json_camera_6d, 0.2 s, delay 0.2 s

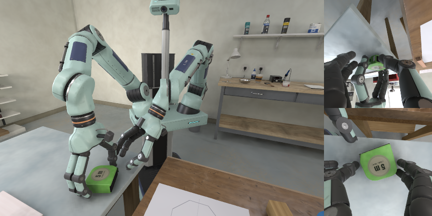R -197 212 485, 11 95 29, -38 31 -87, 102, tips 0 -63 176, 15 61 178, -15 62 178. L -112 182 521, -49 87 -7, 60 28 -75, 60, tips 0 12 177, 15 -70 178, -15 -70 178. Camera 395, 1 -94 -34
{"right": {"position": [-0.197, 0.212, 0.485], "rotation": [0.917, 0.013, -0.399, -0.383, 0.310, -0.870], "gripper": 0.102, "thumb": [0.000, -0.063, 0.176], "index": [0.015, 0.061, 0.178], "middle": [-0.015, 0.062, 0.178]}, "left": {"position": [-0.112, 0.182, 0.521], "rotation": [0.627, 0.411, 0.662, 0.603, 0.282, -0.747], "gripper": 0.060, "thumb": [0.000, 0.012, 0.177], "index": [0.015, -0.070, 0.178], "middle": [-0.015, -0.070, 0.178]}}

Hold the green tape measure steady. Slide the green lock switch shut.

{"right": {"position": [-0.197, 0.211, 0.485], "rotation": [0.913, 0.016, -0.407, -0.392, 0.309, -0.867], "gripper": 0.079, "thumb": [0.000, -0.051, 0.176], "index": [0.015, 0.050, 0.178], "middle": [-0.015, 0.052, 0.178]}, "left": {"position": [-0.131, 0.195, 0.522], "rotation": [0.632, 0.412, 0.656, 0.595, 0.284, -0.752], "gripper": 0.060, "thumb": [0.000, 0.012, 0.176], "index": [0.015, -0.070, 0.178], "middle": [-0.015, -0.070, 0.178]}}
